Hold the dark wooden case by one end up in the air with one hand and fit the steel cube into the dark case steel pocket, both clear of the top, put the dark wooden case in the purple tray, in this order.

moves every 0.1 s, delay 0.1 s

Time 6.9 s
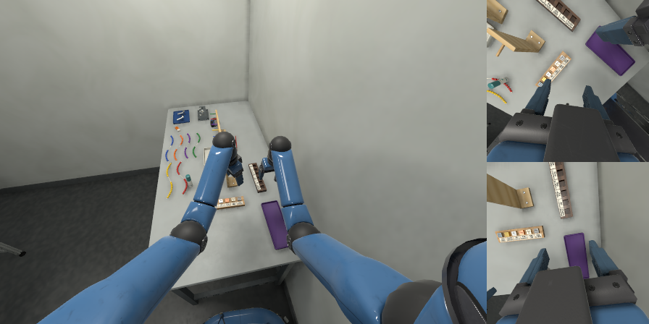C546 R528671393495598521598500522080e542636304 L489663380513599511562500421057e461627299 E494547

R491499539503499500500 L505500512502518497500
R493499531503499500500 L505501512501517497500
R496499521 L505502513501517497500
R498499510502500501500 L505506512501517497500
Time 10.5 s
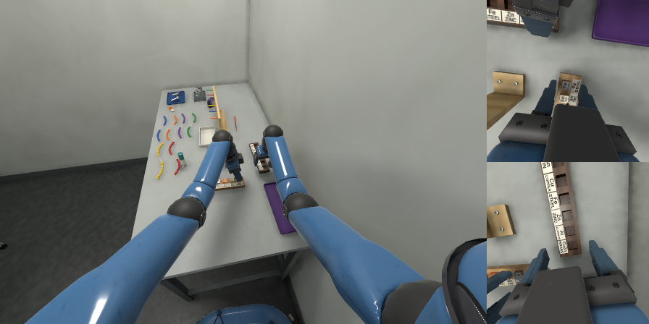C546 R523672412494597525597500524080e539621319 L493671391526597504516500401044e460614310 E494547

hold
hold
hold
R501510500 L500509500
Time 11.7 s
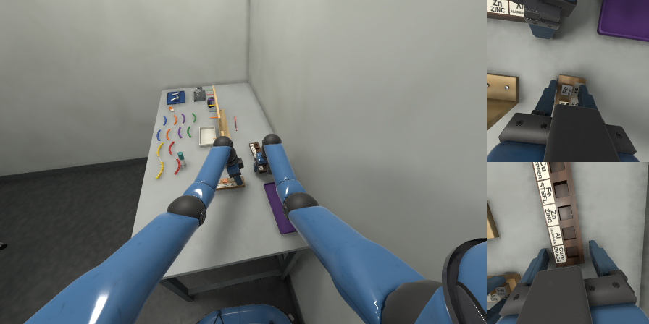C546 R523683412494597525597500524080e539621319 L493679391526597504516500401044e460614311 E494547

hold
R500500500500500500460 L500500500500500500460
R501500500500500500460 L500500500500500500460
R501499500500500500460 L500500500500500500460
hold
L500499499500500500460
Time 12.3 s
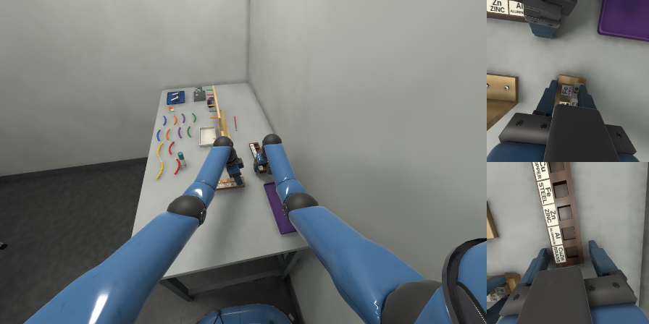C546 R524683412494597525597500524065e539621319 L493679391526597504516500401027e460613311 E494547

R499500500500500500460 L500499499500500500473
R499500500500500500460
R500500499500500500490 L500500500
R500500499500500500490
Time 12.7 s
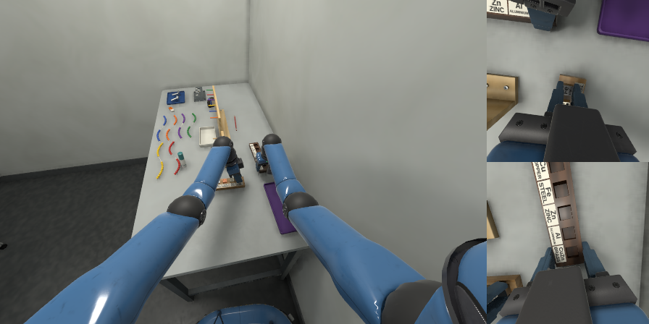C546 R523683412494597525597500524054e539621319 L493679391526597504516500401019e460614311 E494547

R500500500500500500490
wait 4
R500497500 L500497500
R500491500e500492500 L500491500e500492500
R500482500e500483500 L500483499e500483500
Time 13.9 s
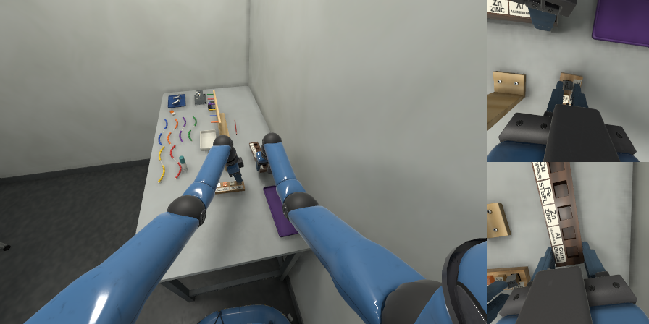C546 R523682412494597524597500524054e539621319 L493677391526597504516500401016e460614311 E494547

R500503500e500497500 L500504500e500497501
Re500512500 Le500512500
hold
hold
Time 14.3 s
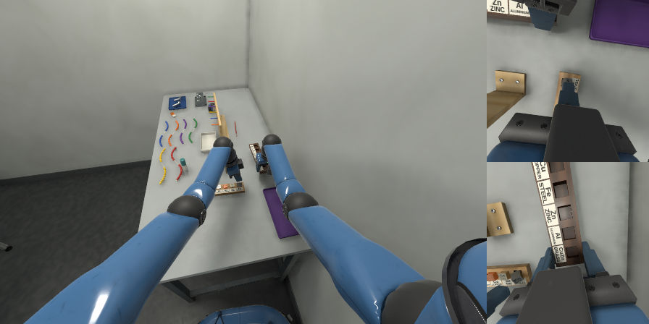C546 R524683412494597524597500524054e539621319 L493679391526597504516500401000e460614311 E494547

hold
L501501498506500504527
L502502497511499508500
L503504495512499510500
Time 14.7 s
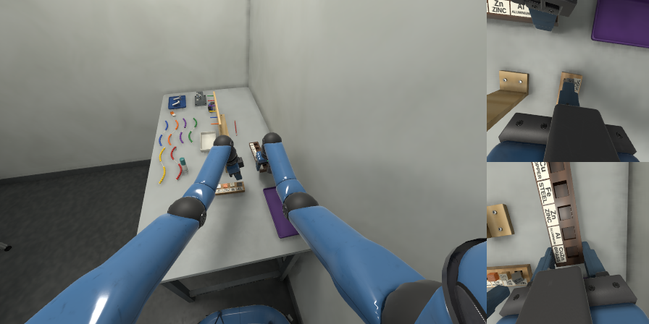C546 R524682412494597524597500524054e540621319 L493678391521597510516506401000e462620306 E494547

L503503496512499510500
L502503497513499510500
L502502496513499510500
L502502496512499510500
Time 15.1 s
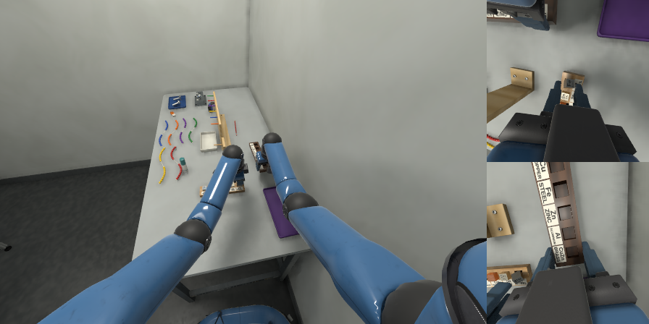C546 R523682412494597524597500524054e539621319 L494679389506596529515528405027e465630295 E494547

R500499500 L502502496512499510500
L502501496512500509500
L502501497510500507500
L501501498506499504500
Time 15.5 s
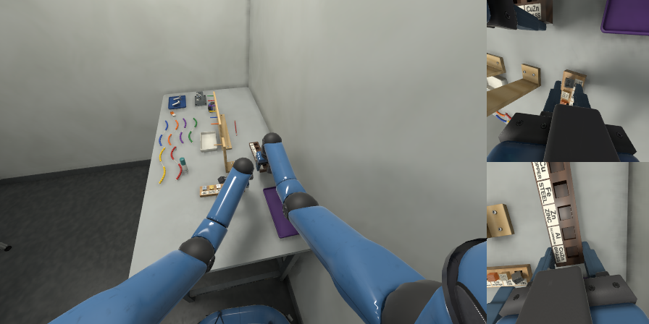C546 R524682412494597524597500524054e539621319 L495680388494590544511544411027e467635289 E494547

hold
hold
hold
hold
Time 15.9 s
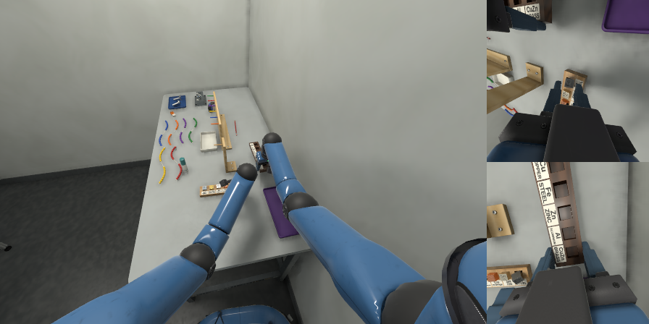C546 R524682412494597524597500524054e539621319 L495680387490587548510549413027e467636287 E494547

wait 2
L500506501499500501500
L499512502499500502500
L499511503
L500508503
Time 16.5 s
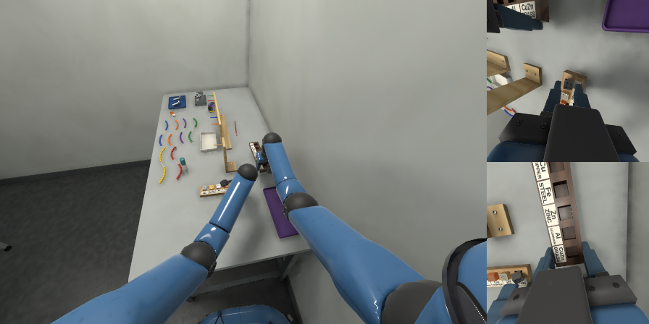C546 R524682412494597525597500524054e539621319 L495683388489587547509548413027e468635288 E494547

L499506503
L499505503499500500500
L499503502
hold
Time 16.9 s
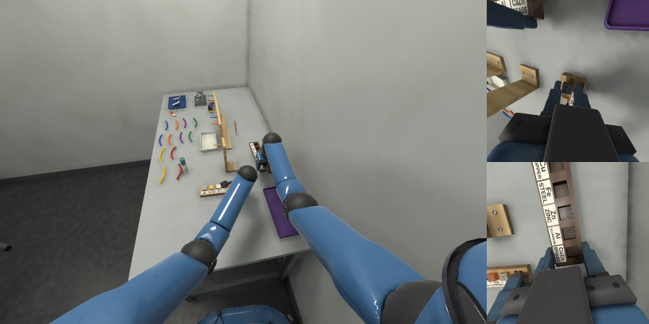C546 R524682412494597525597500524054e539621319 L495686389489588547509548413027e468634289 E494547

L500500499
L500499499500500500473
hold
hold
hold
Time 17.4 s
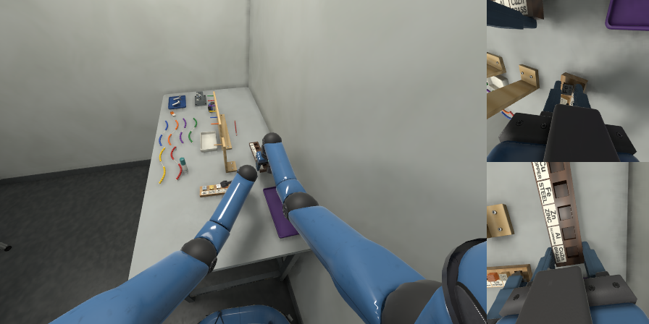C546 R524682412494597524597500524054e539621319 L495687389489588546509547412027e468634289 E494547

hold
hold
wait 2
R507497490 L500493500
R514494479 L500485500
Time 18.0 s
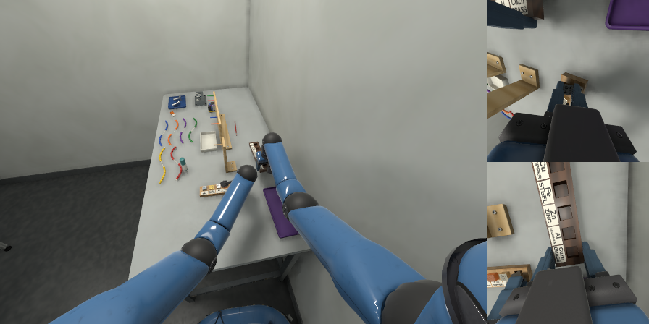C546 R524682412494597525597500524054e539621319 L495687389489588546509547412019e468634289 E494547

R519493470500499500500 L501475500
R520491464500498500500 L504468501500500499500
R518491460 L513469507497500494500
R514491459500499500500 L521473513493500489500
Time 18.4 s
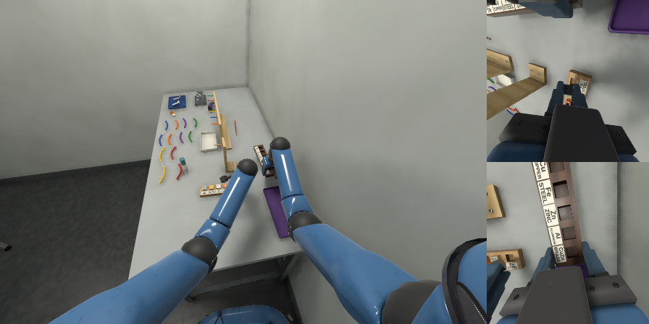C546 R531679400494597525597500525054e544634307 L495677390490588546509547412019e468633290 E494547

R509492459 L526477517491499486500
R504492458499499500500 L529481516491499484500
R499491457499498500500 L529481508491499483500
R494491457 L527480499491499483500
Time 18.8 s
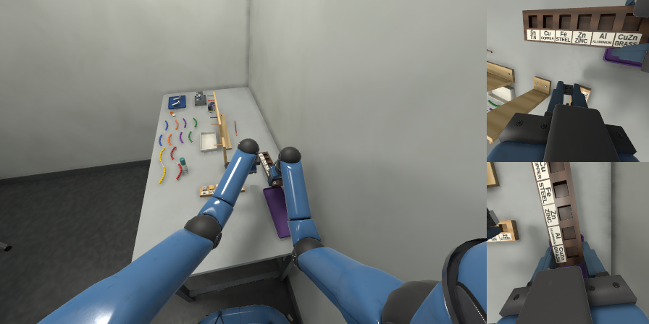C546 R536675382494597525597499526054e546644292 L506667396507593535518534408019e471620302 E494547

R489491458500499500500 L525480489492499484500
R487492461 L524481481492499484500
R488494470500499501500 L523482474491500483500
R491496480 L521484472491500484500
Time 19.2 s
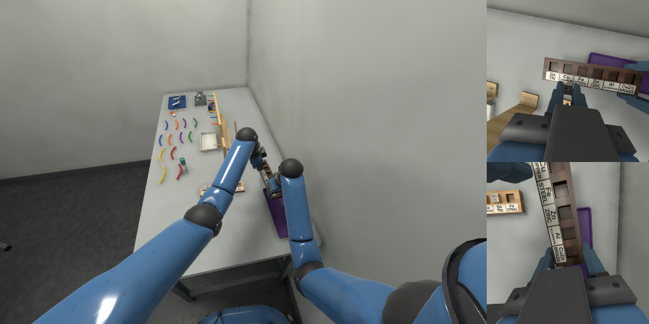C546 R532671364494597525596499528054e546650279 L518658393530592524526516405019e471616306 E494547

R495498490 L516494478493499489500
L510504487496500493500
L505510494498500496500
L501511498
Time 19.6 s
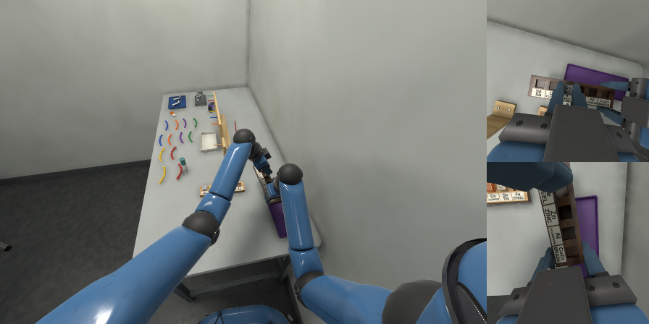C546 R530670359493597525596500529054e546651275 L525655384546587515528501404019e470621302 E494547

L499507499
hold
L500499499
hold
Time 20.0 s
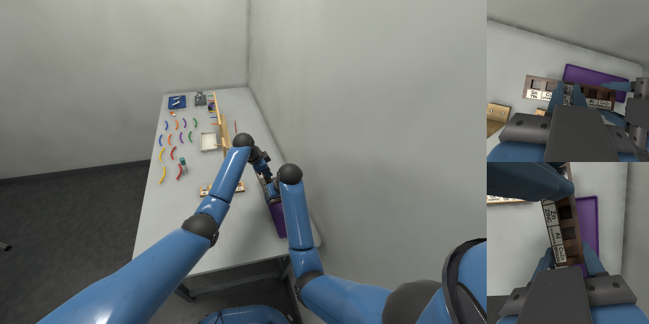C546 R530670359493597524596500529054e546651275 L526658383547587514528500404019e469622301 E494547

hold
hold
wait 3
L500501500
L499502501
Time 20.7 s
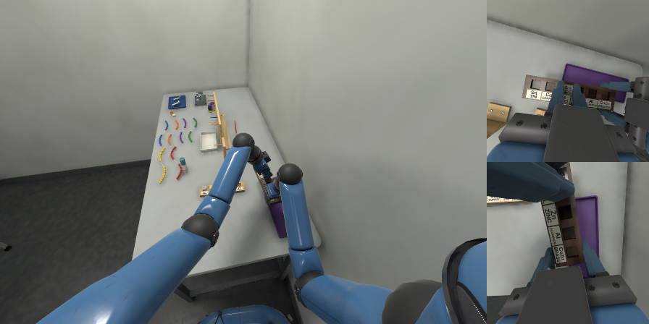C546 R530670359492597524596500529054e546651275 L526658383547587514529500404019e469622301 E494547

L498503501
L498504501
L499505501
L499504500
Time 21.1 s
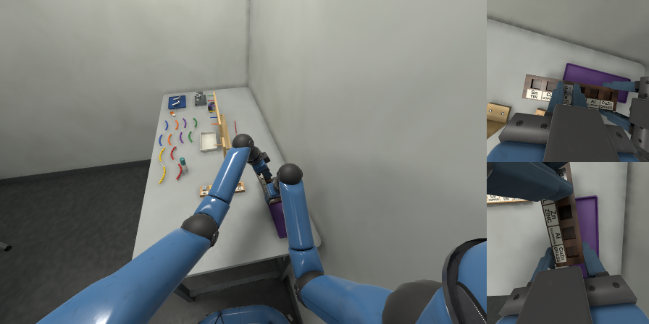C546 R530670359492597524596500529054e546651275 L525660384547587514529500404019e469622302 E494547

L499504500
L500504500
L500504499
L500504499
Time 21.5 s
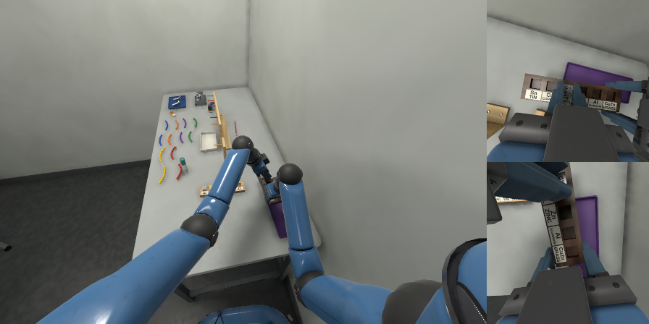C546 R530670359493597524596500529054e546651275 L525662384547587514528500404019e469622302 E494547

L500505500
L500505500
hold
L500501499
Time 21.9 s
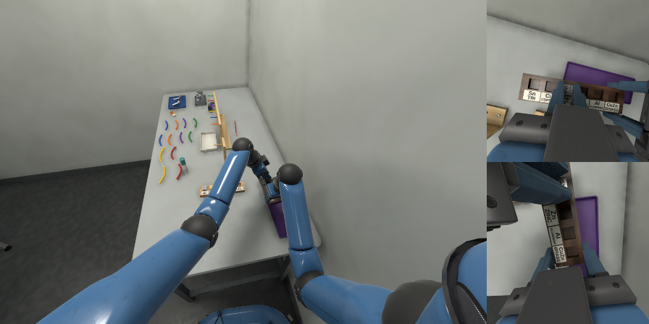C546 R530670359492597524596500529054e546651275 L525665384547587514528500404019e469623301 E494547

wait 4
L500500500500500500515
hold
hold
hold
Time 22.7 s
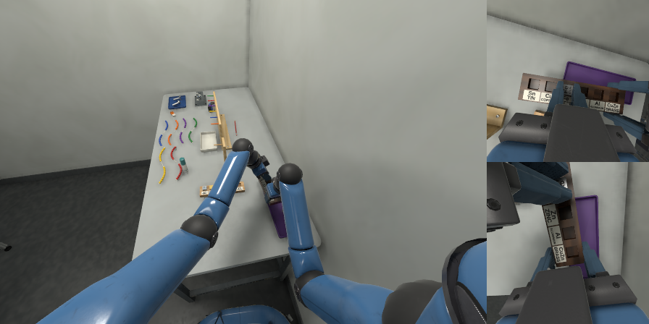C546 R530670359493597524596500529054e546651275 L525665384547587514529500404019e469623301 E494547

hold
hold
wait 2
L499487500
R501500498 L498474503
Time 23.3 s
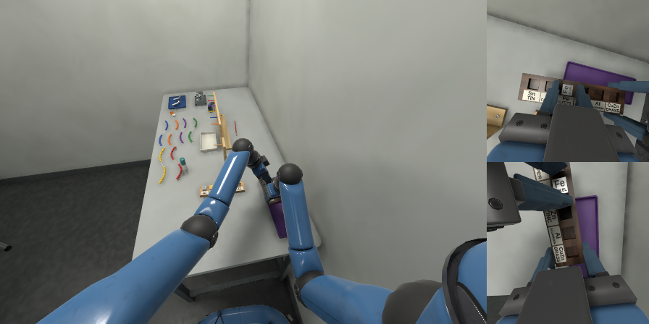C546 R530670359493597524596500529054e546651275 L525665384547587514529500404034e469623301 E494547

R506502490501501500500 L495468513
R513504481501502500500 L491469522
R519506473501503500500 L488473530
R521508468500503500500 L488478533
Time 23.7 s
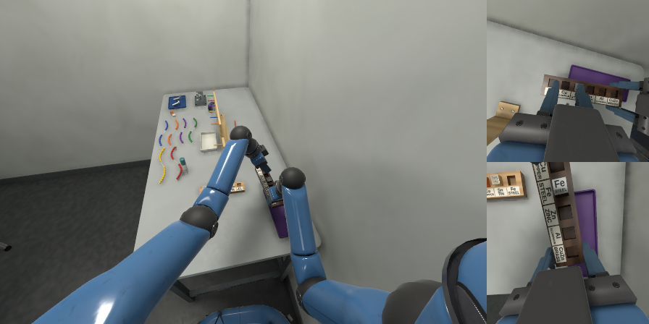C546 R533671354493597525596500527054e547653270 L523653389547587514529500404034e469616307 E494547

R521510468500503500500 L489483528
R520512471500503500500 L492488519
R514515479 L495494509
R508517488501501499500
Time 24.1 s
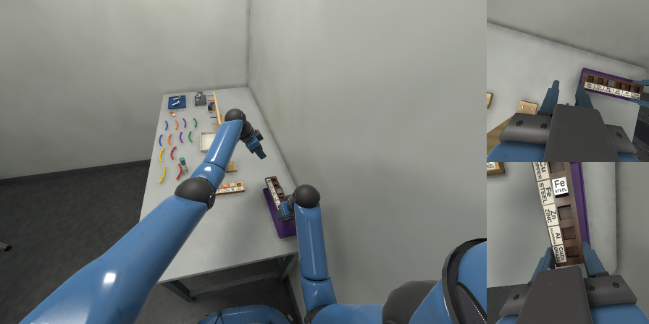C546 R542676341494597525597500523054e550655255 L518645401548587514528500404034e467599317 E494547

R504518494 L500500500
R501516498
R500509500
hold
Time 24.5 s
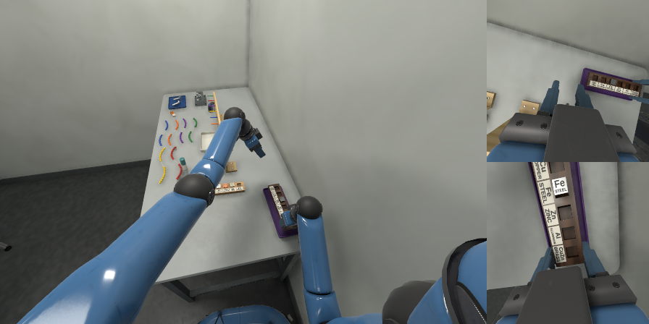C546 R544685337495597525598499522054e551655247 L517645402547587514529500404034e467599317 E494547

hold
hold
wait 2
R499506500500500501500
R499513501
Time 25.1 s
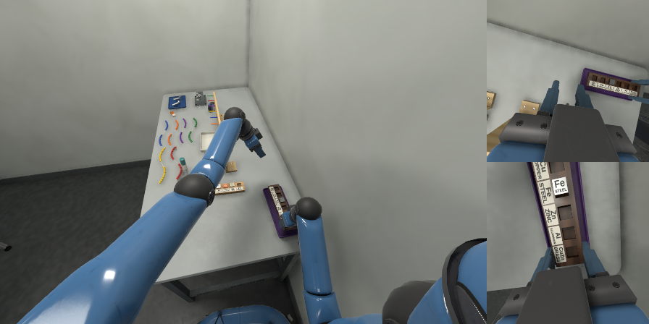C546 R544685337495597525598499522054e551655248 L518645402547587514529500404034e467599317 E494547

R500514501
R500511499
R500508499
R500505500
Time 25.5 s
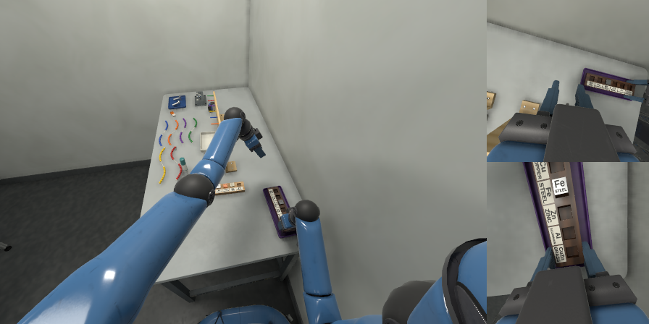C546 R544691338494597525598500522054e551655246 L518645402547587514529500404034e467599317 E494547

R500502500
hold
hold
R500500500499501500510
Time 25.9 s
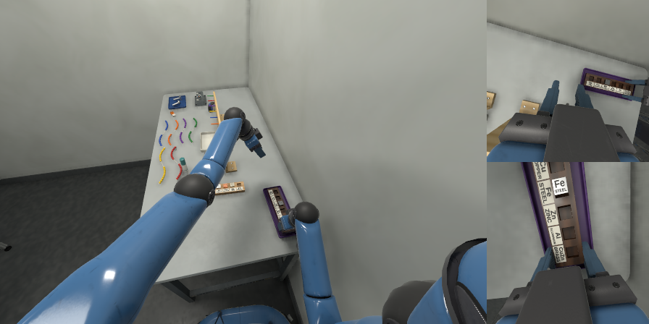C546 R544692338494597525598500522054e551655246 L518645402547587514529500404034e467599317 E494547

R500500500499501500508
hold
hold
hold
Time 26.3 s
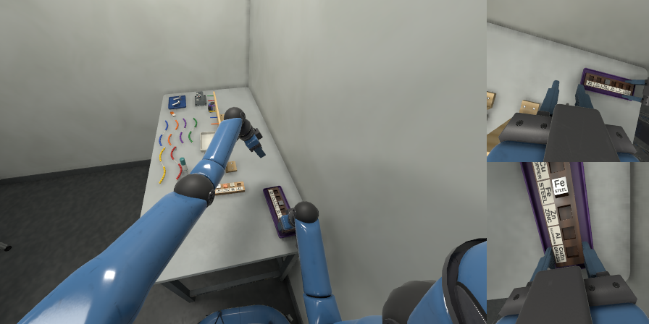C546 R544692338495597525598500521061e551655246 L518645402547587514529500404034e467599317 E494547

hold
R500499499
R500492499
R500484500
R500477501
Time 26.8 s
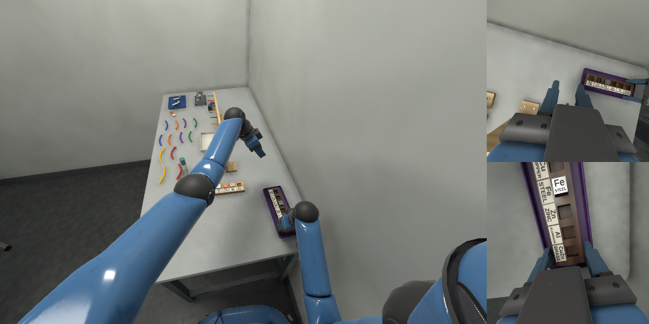C546 R544691338495597525598500521062e551655246 L518645402547587514529500404034e467599317 E494547

R500474500
R500469500
R500466500
R500471500
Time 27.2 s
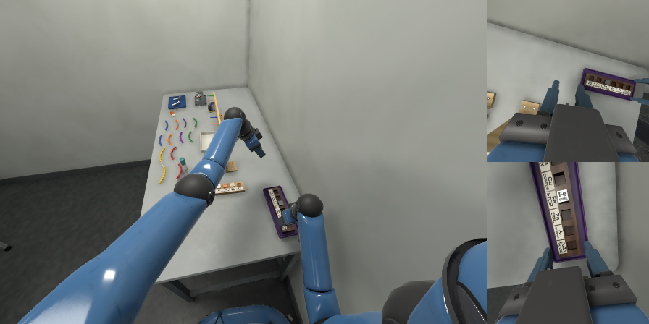C546 R544679338495597525598500521062e551655250 L518645402547587514529500404034e467599317 E494547

R500480500
R500490500
hold
hold
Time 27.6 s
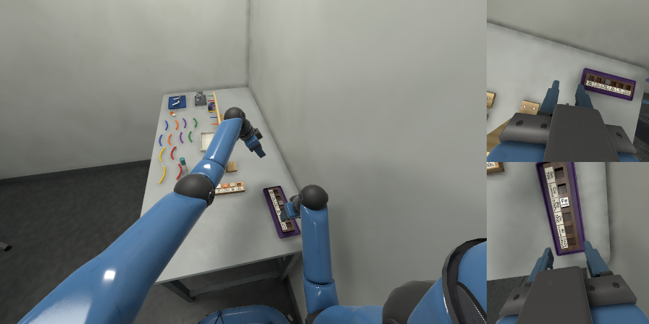C546 R544670338495597525598500521062e550655255 L518645402547587514529500404034e467599317 E494547

hold
hold
hold
hold
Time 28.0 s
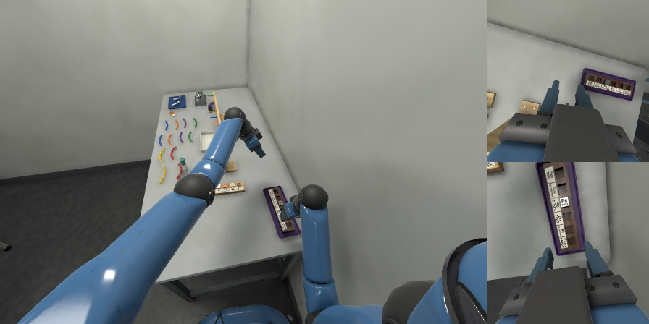C546 R544670338495597525598500521062e550655255 L518645402547587514529500404034e467599317 E494547

hold
hold
hold
hold
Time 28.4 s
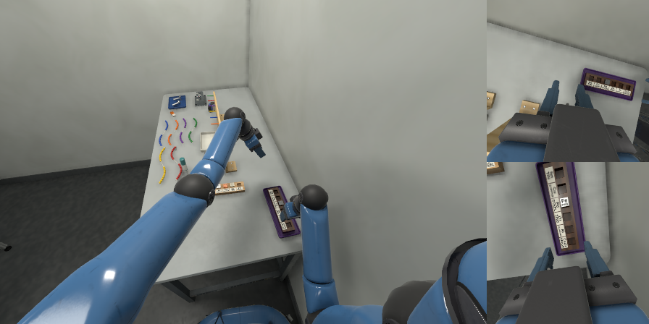C546 R544670338495597525598500521062e550655255 L518645402547587514529500404034e467599317 E494547

done
